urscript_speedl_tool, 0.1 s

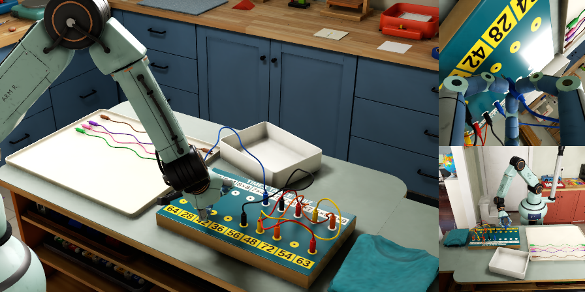R -35 788 1149, 18 74 65, 18 -68 71, 11, tips 0 -13 131, 12 7 130, -12 7 130. Base. Camera 1669, -1 49 87, 100 2 0

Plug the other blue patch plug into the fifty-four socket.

speedl(in_tool([0.001, -0.003, 0.005, 0.00, 0.00, 0.00]), a=5)
rq_move(255)
set_thumb([0.000, 0.000, 0.000])
set_index([0.000, 0.000, 0.000])
set_middle([0.000, 0.010, 0.010])
set_base([0.000, 0.000, 0.00])
